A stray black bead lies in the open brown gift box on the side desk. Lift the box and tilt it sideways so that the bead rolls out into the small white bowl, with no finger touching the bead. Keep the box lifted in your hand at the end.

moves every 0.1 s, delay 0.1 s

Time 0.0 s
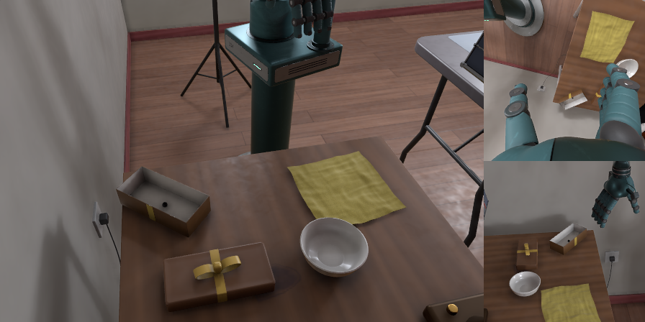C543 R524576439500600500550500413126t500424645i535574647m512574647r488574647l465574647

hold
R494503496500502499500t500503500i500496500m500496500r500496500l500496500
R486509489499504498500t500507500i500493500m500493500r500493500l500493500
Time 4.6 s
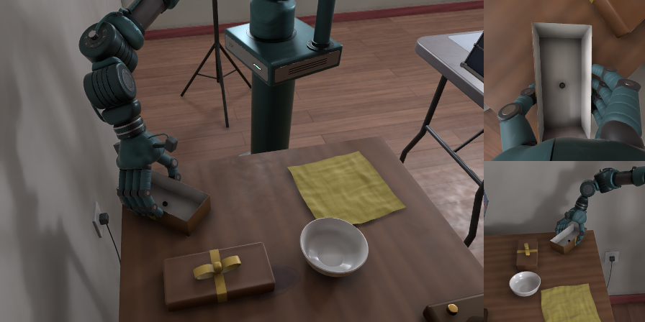C543 R456652386531590469452486414080t500448644i535548646m512547646r488546647l465545647

R500457500i500493500
R500453500
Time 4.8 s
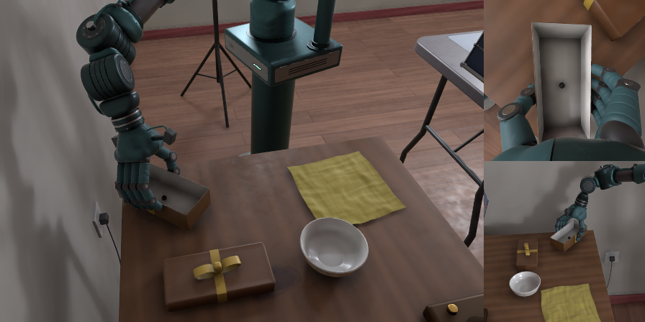C543 R456644386531590469452486414080t500448644i535548646m512547646r488546647l465544647

R500462500
R500476500
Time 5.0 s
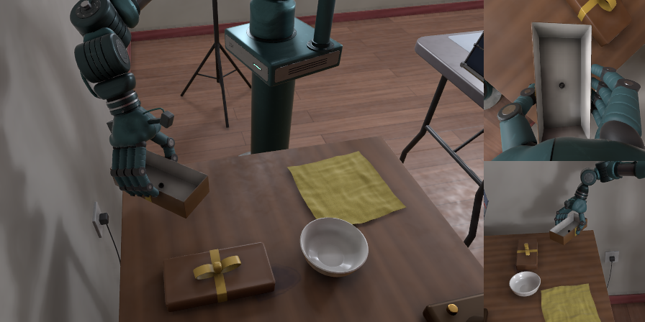C543 R457636386531590469452486414080t500448644i535548646m512547646r488545647l465544647

R500489500
hold
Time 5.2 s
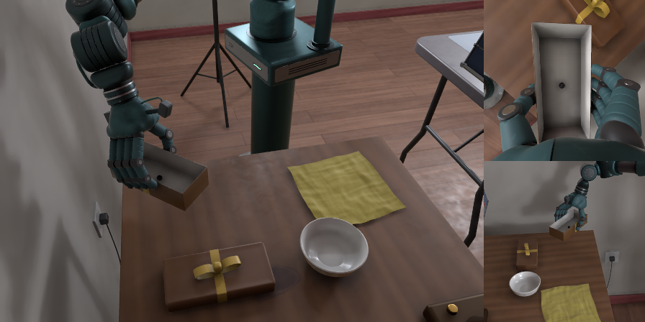C543 R457633386531590469452486414080t500448644i535548646m512547646r488545647l465544647

hold
hold
R506498496498498503500
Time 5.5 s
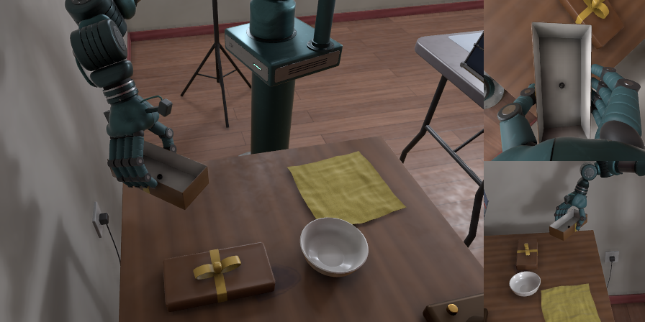C543 R457633386531590469452486414080t500448644i535548646m512547646r488545647l465544647

R513496492495496505500
R522494488492494508500
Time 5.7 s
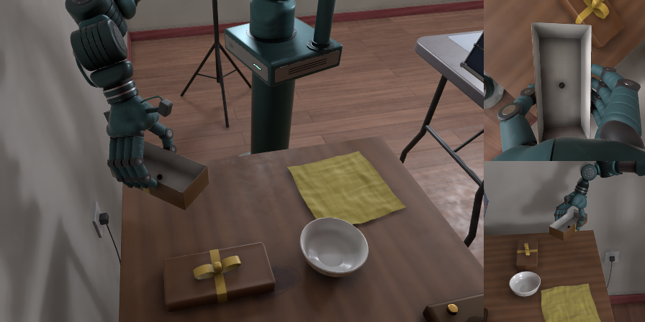C543 R458632385529590468454484413080t500448644i535548646m512547646r488545647l465544647

R525495487491493511500
R530493485490491513500
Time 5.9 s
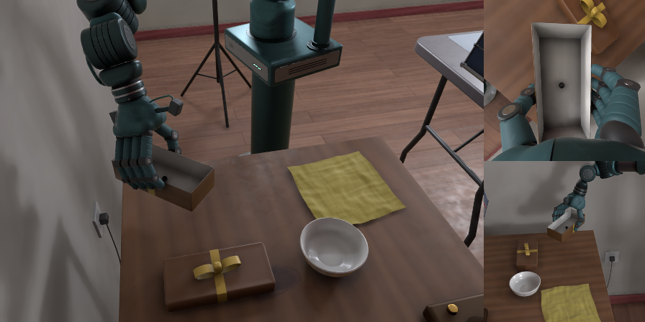C543 R462631383526589463458476412080t500448644i535548646m512547646r488545647l465544647

R530492484490491513500
R530492483489491513500
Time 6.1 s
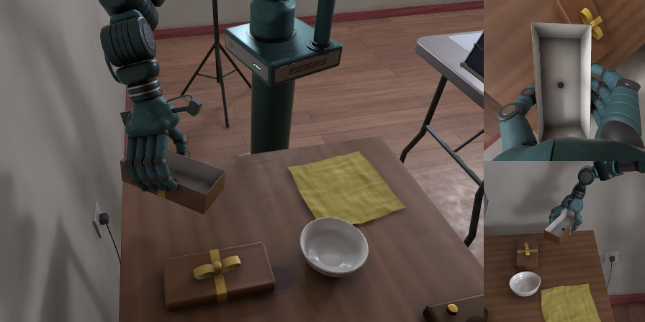C543 R468630380521589459467467412080t500448644i535548646m512546646r488545647l465544647

R532492483489491514500
R531493483489491514500
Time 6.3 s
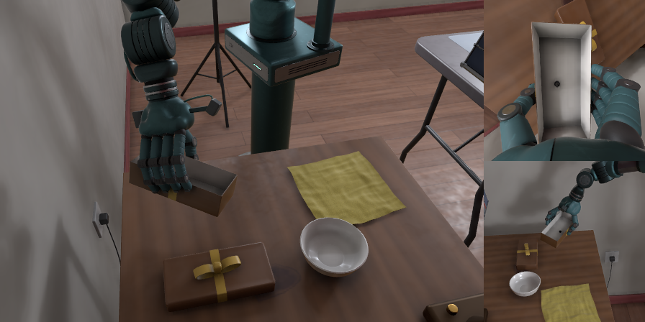C543 R474628376516587453476457413080t500448644i535548646m512546646r488545647l465544647

R532494483489491513500
R531494483489491513500
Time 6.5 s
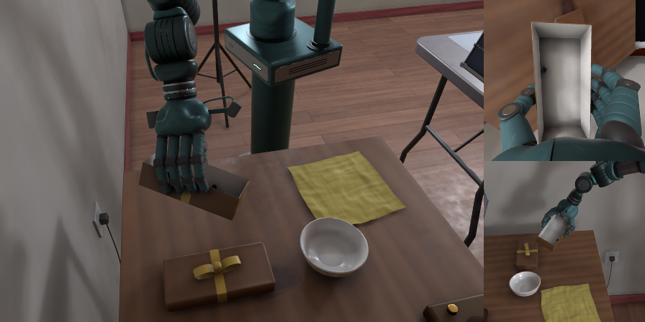C543 R481627373511584447486449415080t500448644i535548646m512546646r488545647l465544647

R531494483489491513500
R531494483489491513500
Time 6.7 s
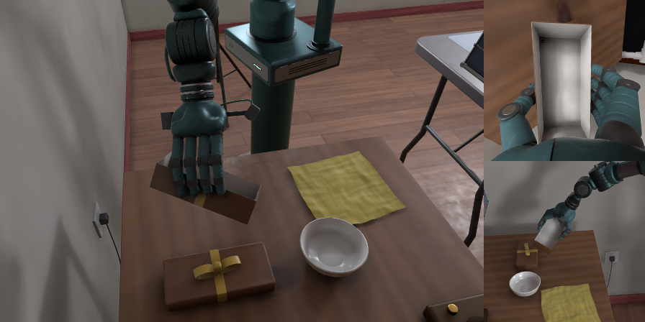C543 R487626369507581441496441419080t500448644i535548646m512546646r488545647l465544647

R531495483489491513500
R532495482489491513500
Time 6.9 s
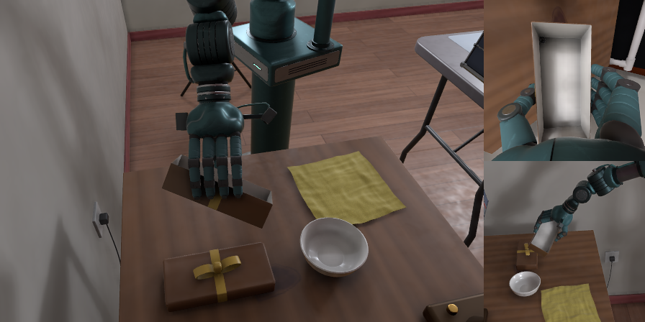C543 R493625366504576436506435424080t500448644i535548646m512546646r488545647l465544647

R530495483489492512500
R530495483489491513500
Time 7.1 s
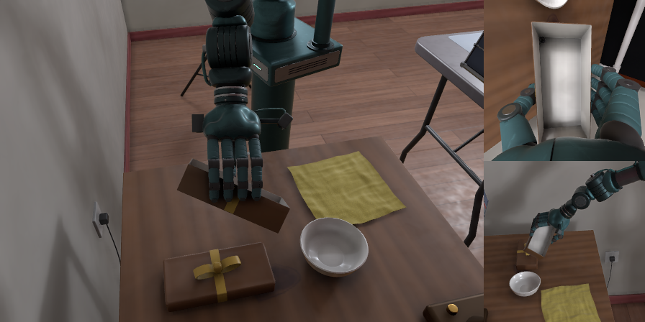C543 R499624362501571430517431430080t500448644i535548646m512546646r488545647l465544647

R531495483489491513500
R531496482489491513500
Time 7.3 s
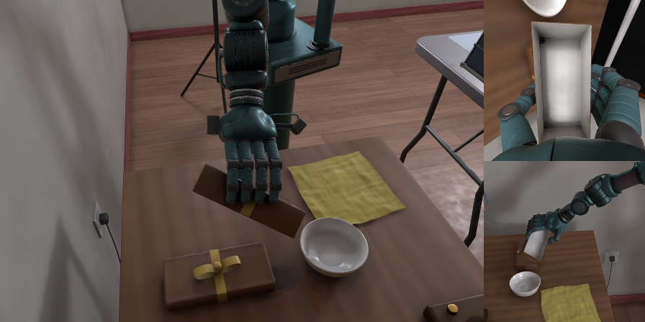C543 R505622358500566425528428437080t500448644i535548646m512546646r488545647l465544647

R531496482488491513500
R530496483488491513500
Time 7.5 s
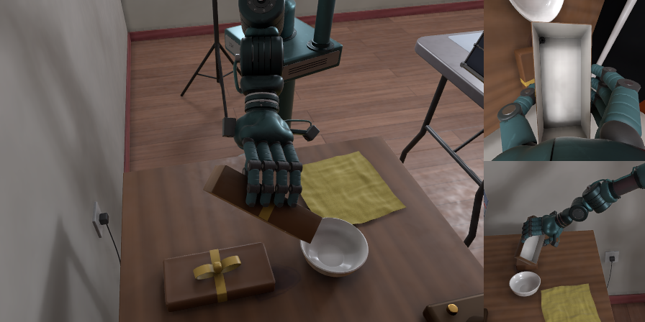C543 R512622355499560420538426444080t500448644i535548646m512546646r488545647l465544647

R530496483489491512500
R528497484490492512500
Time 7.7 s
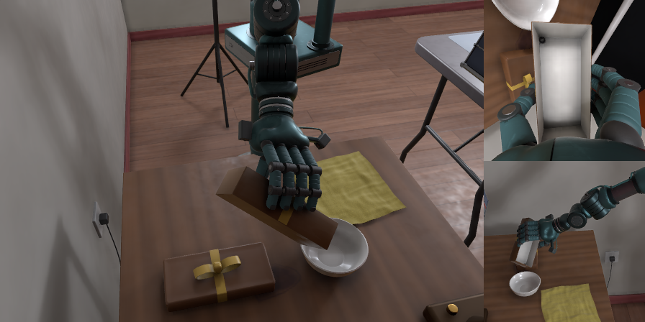C543 R518620351499553415548426453080t500448644i535548646m512546646r488545647l465544647

R524498486491493511500
R521498489492494509500
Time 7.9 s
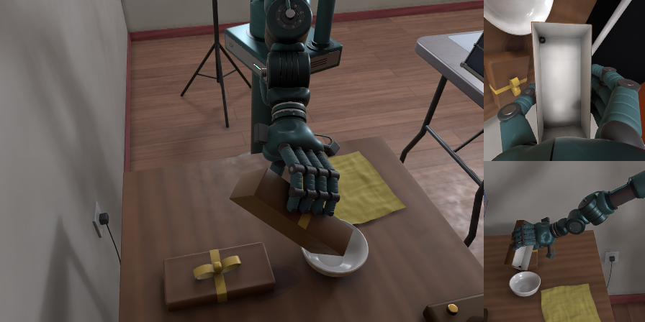C543 R523620348500547412556427461080t500448644i535548646m512546646r488545647l465544647

R513499492495496506500
R508499495497497503500
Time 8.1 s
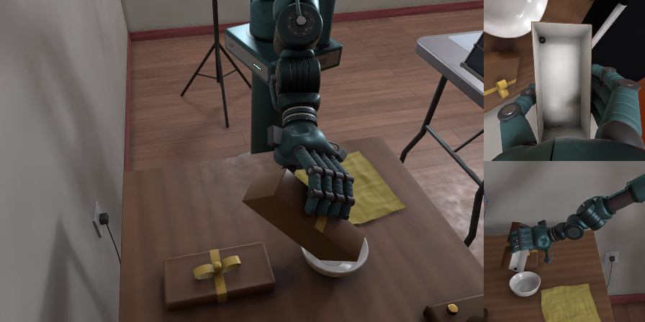C543 R527620346501543410562429467080t500448644i535548646m512546646r488545647l465544647

hold
hold
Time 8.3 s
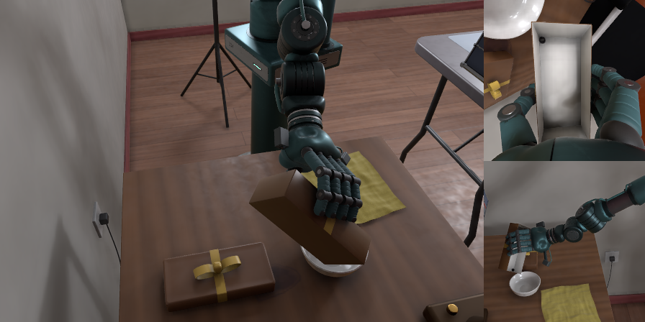C543 R528619345502541409563429469080t500448644i535548646m512546646r488545647l465544647

hold
R502501504495499502500
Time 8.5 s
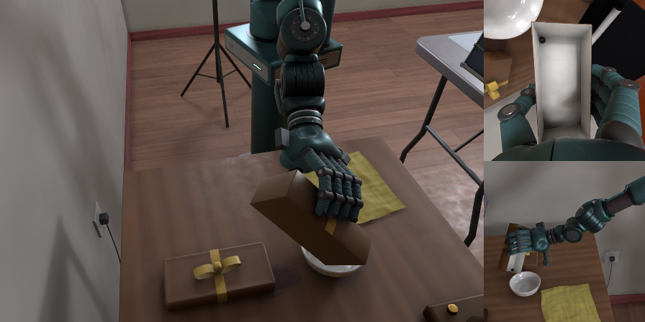C543 R528619345502541409563429469080t500448644i535548646m512546646r488545647l465544647

R504504507491498504500
R505507510487498505500
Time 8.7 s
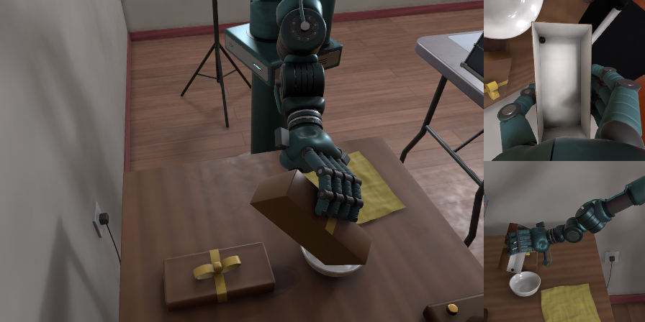C543 R529619346502537407565429473080t500448644i535548646m512546646r488545647l465544647

R505507511485498506500
R506507512484497506500
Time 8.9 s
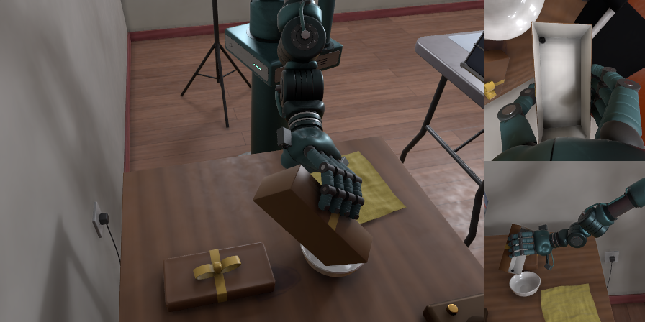C543 R530621348502529404568429480080t500448644i535548646m512546646r488545647l465544647

R505507512485498506500
R504506512485499505500
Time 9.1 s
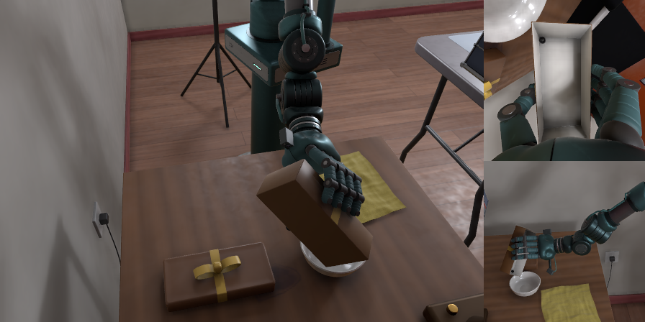C543 R531622350503518402571430489080t500448644i535548646m512546646r488545647l465544647

R505506512486499505500
R504506511487499505500
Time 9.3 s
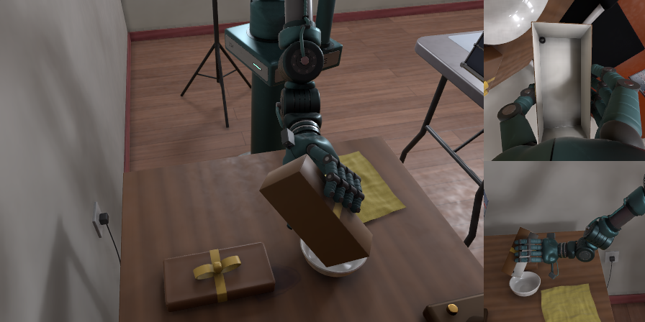C543 R532623353503509400573432497080t500448644i535548646m512546646r488545647l465544647

R504505509489499505500
R503505508490499504500
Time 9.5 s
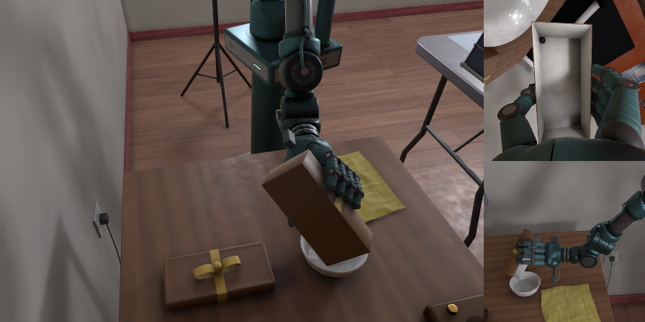C543 R533624355504500400576435503080t500448644i535548646m512546646r488545647l465544647

R503504508490500503500
R502504507490500503500
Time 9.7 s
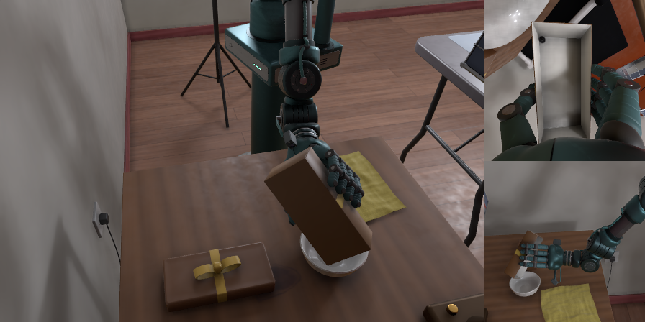C543 R533625357505494400577437507080t500448644i535548646m512546646r488545647l465544647

R504503506491500503500
R501504505493500503500
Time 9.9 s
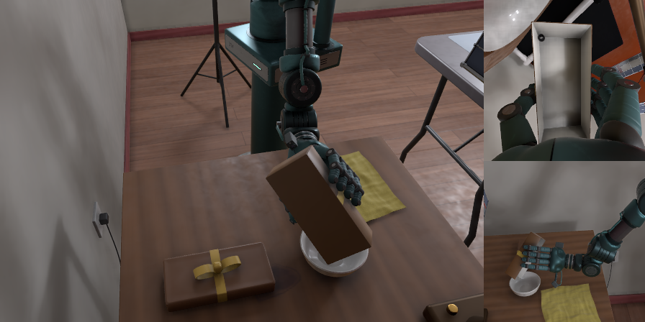C543 R534625358505487401578439512080t500448644i535548646m512546646r488545647l465544647

R503502504495500502500
R500501503
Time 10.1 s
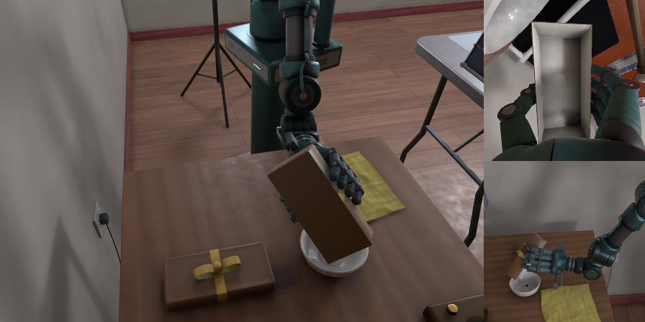C543 R534626359505483402580441514080t500448644i535548646m512546646r488545647l465544647

hold
R499499500499500500500
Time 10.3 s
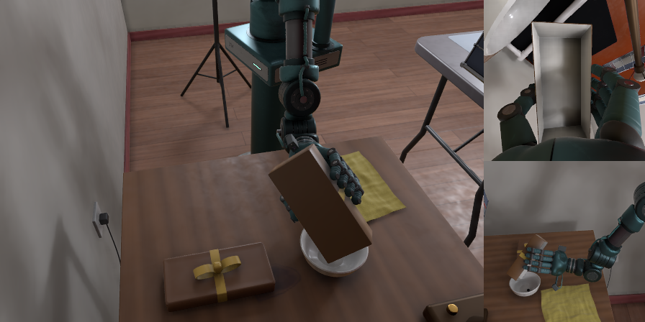C543 R534626360505482402580442515080t500448644i535548646m512546646r488545647l465544647

hold
hold
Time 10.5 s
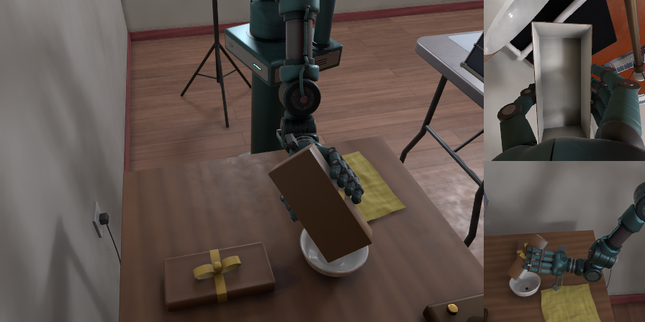C543 R534626360505481402580442515080t500448644i535548646m512546646r488545647l465544647

hold
R499493496505500498500
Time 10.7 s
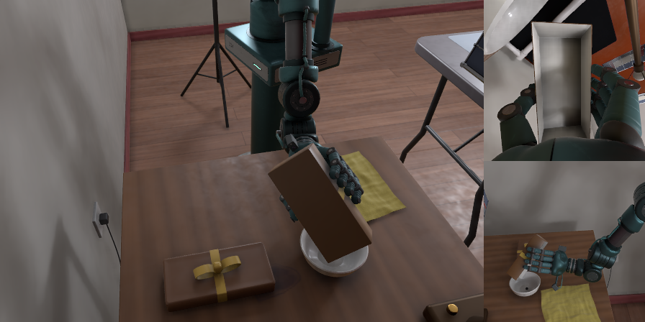C543 R534626360505481402580442515080t500448644i535548646m512546646r488545647l465544647

R497485492509500497500
R496476489513500495500
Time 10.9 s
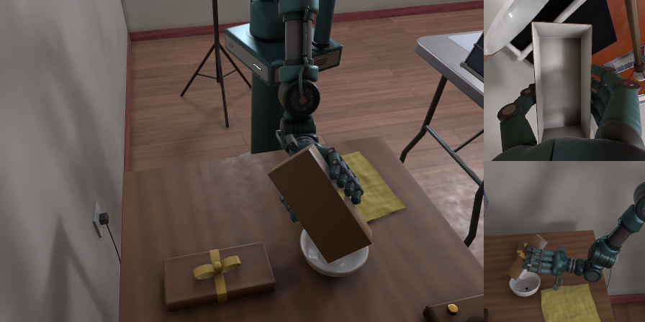C543 R534624359505484401579440513080t500448644i535548646m512546646r488545647l465544647

R495475488515500495500
R496473487516501494500
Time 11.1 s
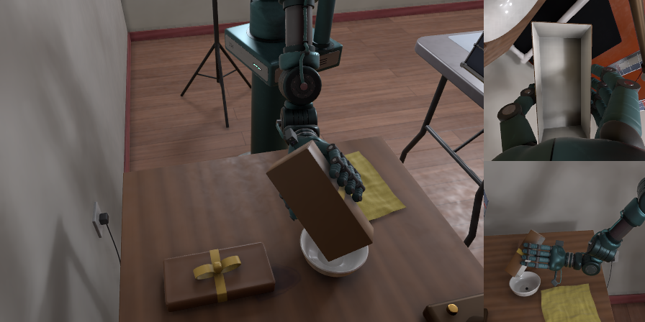C543 R533620356504493400577436507080t500448644i535548646m512546646r488545647l465544647

R495476488515501495500
R496480491512501496500
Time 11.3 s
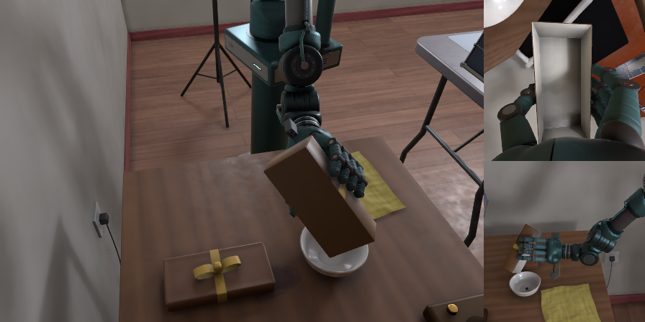C543 R532615354504504400574433500080t500448644i535548646m512546646r488545647l465544647

R497484494509501497500
R499492497505500498500
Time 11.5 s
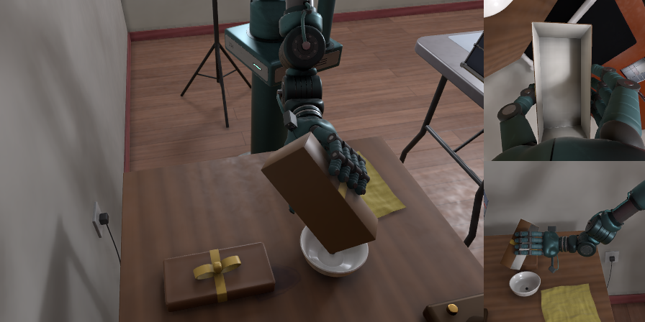C543 R532611352503512401573432494080t500448644i535548646m512546646r488545647l465544647

hold
hold
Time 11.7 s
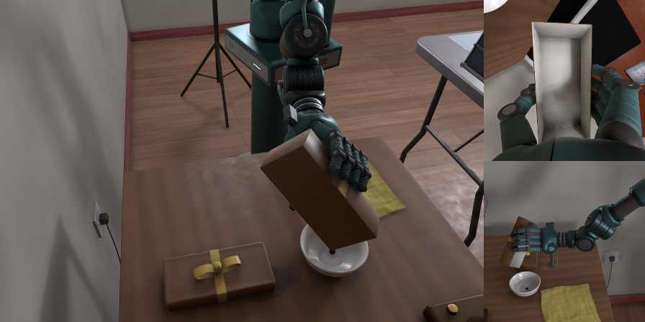C543 R531610351503515401572431492080t500448644i535548646m512546646r488545647l465544647

hold
hold
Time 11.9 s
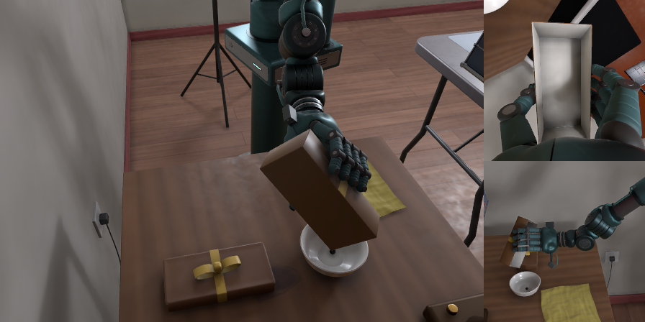C543 R531610351504515401572431492080t500448644i535548646m512546646r488545647l465544647

hold
hold
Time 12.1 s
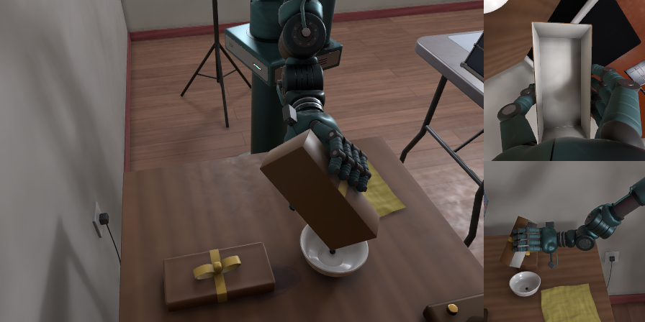C543 R531610351504515401572431492080t500448644i535548646m512546646r488545647l465544647

hold
hold
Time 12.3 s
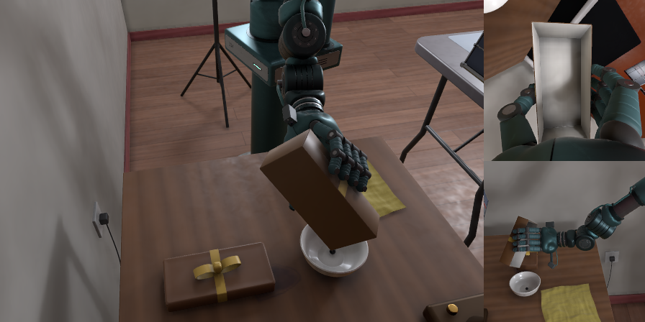C543 R531610351504515401572431492080t500448644i535548646m512546646r488545647l465544647

hold
hold
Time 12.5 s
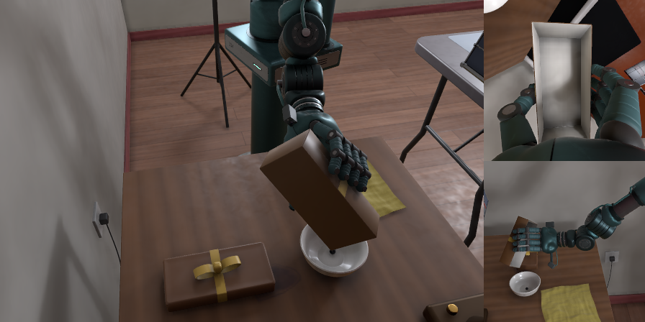C543 R531610351504515401572431492080t500448644i535548646m512546646r488545647l465544647

done
